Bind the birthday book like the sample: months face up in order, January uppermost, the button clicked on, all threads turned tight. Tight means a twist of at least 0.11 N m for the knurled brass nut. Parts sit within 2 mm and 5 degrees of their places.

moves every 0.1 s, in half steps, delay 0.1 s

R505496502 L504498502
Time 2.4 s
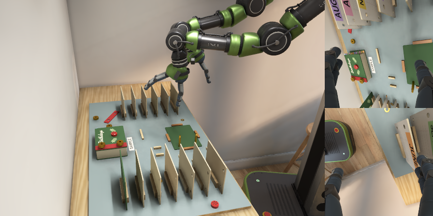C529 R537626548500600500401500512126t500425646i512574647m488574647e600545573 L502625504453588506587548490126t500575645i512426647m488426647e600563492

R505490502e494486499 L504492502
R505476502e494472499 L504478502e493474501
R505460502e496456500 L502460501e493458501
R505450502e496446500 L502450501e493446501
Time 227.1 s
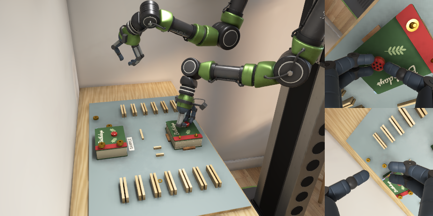C529 R463598524483598513590521461030t500476629i512523631m488523631e566572539 L526652489510598515449518416014t500516629i512484631m488484630e603576452

hold
hold
hold
L504502501
L504504499
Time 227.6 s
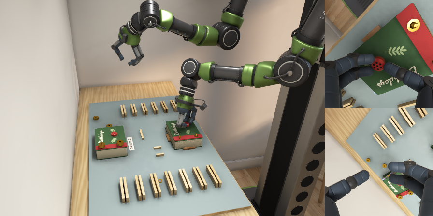C529 R463598524483598513590521461030t500476629i512523631m488523631e566572539 L526653489510598515449518416014t500516629i512484631m488484630e603576452

L504506499
L502506498
L502504500
L502502500
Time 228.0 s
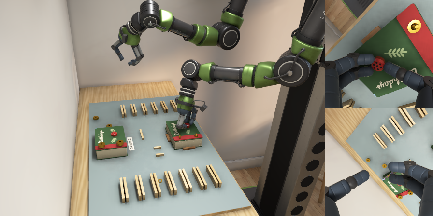C529 R463598524483598513590521461030t500476629i512523631m488523631e566572539 L526654488510598515449518416014t500516629i512485631m488484630e603576452

L502502500
hold
L502502500
L502502500
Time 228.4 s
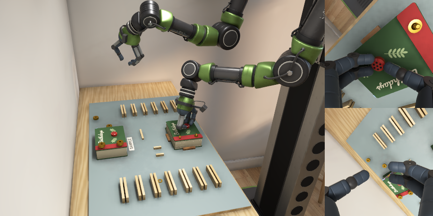C529 R463598524483598513590521461030t500476629i512523631m488523631e566572539 L526654489510598515449518416014t500516629i512484631m488484630e603576452

hold
hold
L502498498t500497499i500504498m500504498
Lt500499499i500501499m500501499
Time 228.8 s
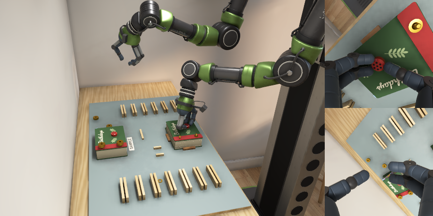C529 R463598524483598513590521461030t500476629i512523631m488523631e566572539 L526654489510598515449518416014t500516629i512484631m488484630e603576453

Lt500501500i500499500m500499500
L502498500498500502500t500502500i500498500m500498500
L504492503491500507500t500504500i500496500m500496500
L503484505482500511500t500499500i500502500m500502500
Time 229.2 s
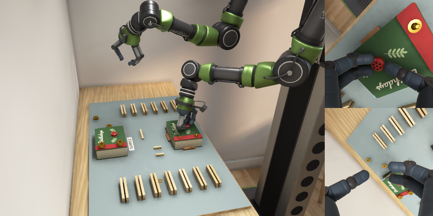C529 R463598524483598513590521461030t500476629i512523631m488523631e566572539 L526654489509599513449516416018t500518629i512483631m488482630e603576453

L503482505478500515500t500496499i500504499m500504499
L504484503478500515500t500494499
L504490503484500510500t500496501i500505500m500505500
Lt500497502i500504501m500504501
